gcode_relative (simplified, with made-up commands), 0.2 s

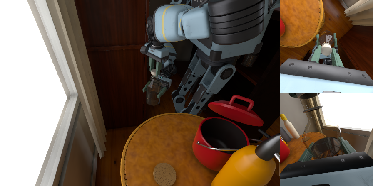R 358 188 772, 66 73 -14, 74 -67 0, 79. L 347 177 898, -1 -1 -100, 48 -88 0, 32. Camera 507 774 1259, -11 -77 -63, -99 14 0

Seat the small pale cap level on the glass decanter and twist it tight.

T1 G91 G1 X0.0 Y0.0 Z0.0 A0.0 B0.0 C0.0 S68.9
T2 G91 G1 X-1.0 Y-0.1 Z-0.1 A0.4 B0.0 C5.7 S0.2
